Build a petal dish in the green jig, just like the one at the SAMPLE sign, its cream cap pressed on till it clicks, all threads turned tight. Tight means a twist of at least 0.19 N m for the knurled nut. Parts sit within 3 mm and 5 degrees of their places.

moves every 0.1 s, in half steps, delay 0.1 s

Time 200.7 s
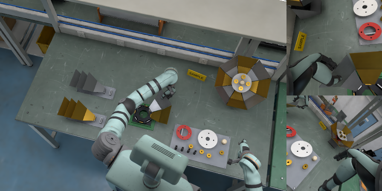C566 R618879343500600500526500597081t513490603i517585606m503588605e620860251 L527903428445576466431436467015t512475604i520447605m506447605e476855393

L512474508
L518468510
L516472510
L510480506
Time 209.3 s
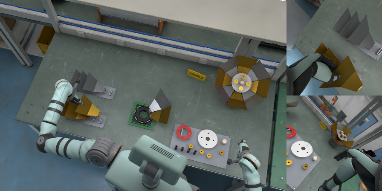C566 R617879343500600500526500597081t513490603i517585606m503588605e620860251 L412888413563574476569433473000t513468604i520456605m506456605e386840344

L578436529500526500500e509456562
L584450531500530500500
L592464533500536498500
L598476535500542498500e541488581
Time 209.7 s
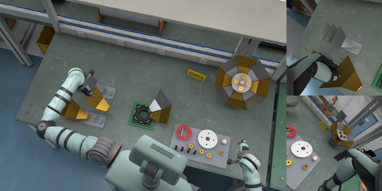C566 R618879343500600500526500597081t513490603i517585606m503588605e620860251 L429875420556575464563433460000t513468604i520456605m506456605e388830358

L603486539502546500500e553510583
L607494539502548500500e567522587
L609496539502548500500e579536583
L611496538504548498500
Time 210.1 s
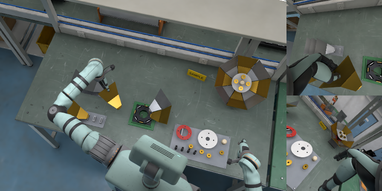C566 R618879343500600500526500597081t513490603i517585606m503588605e620860251 L451872427540574446546433441000t513468604i520456605m506456605e400830377

L611496536504550498500
L610496534504550500500
L612496534504550500500e615524558
L612496534504550500500e623524548
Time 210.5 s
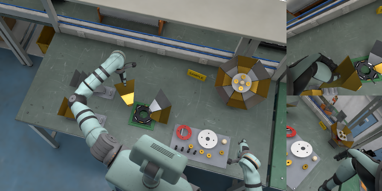C566 R618879343500600500526500597081t513490603i517585606m503588605e620860251 L474872436517575436520434428000t513468604i520456605m506456605e421836393

L610498532504550500500e629516538
L604502531504546500500e626510526
L584514521504538500500e608512511
L562528511504530500500
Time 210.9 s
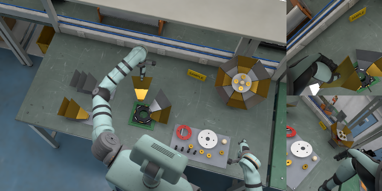C566 R618879343500600500526500597081t513490603i517585606m503588605e620860251 L497872444493575434492434425000t513468604i520456605m506456605e449839402

L534544502504518498500
L512560494
L500566492502502500500
L498562492
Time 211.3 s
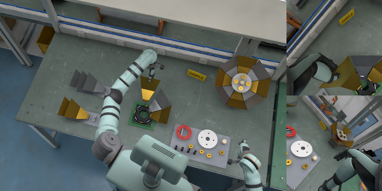C566 R618879343500600500526500597081t513490603i517585606m503588605e620860251 L506882445484576437481435427000t513468604i520456605m506456605e460845401

L498542494
L498524494
L500510496
hold
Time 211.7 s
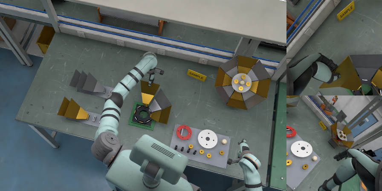C566 R618879343500600500526500597081t513490603i517585606m503588605e620860251 L506893444484576437481435426000t513468604i520456605m506456605e460849398

hold
hold
hold
L496496498
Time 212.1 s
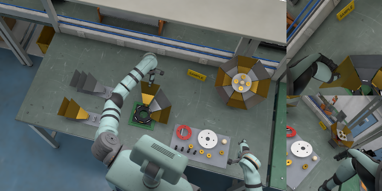C566 R618879343500600500526500597081t513490603i517585606m503588605e620860251 L506894444484576437481435426000t513468604i520456605m506456605e460850398

hold
hold
hold
L496508498500502494500
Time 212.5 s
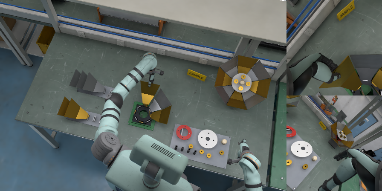C566 R618879343500600500526500597081t513490603i517585606m503588605e620860251 L506894444484576437481435426000t513468604i520456605m506456605e460850398

L494518498500504490500
L494514498498504494500
L498506498
L500504498
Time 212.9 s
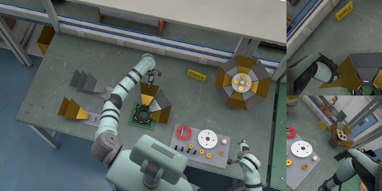C566 R618879343500600500526500597081t513490603i517585606m503588605e620860251 L505897444486576437476435427000t513468604i520456605m506456605e459851397

L500504498
L500502500
L500502502
L498502502
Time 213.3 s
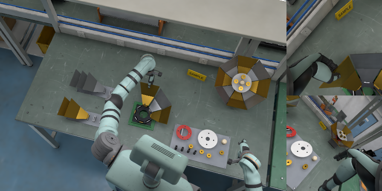C566 R618879343500600500526500597081t513490603i517585606m503588605e620860251 L505898444486576437476435427000t513468604i520456605m506456605e460851397

L498502500
L498502498
L498502494
L498500494
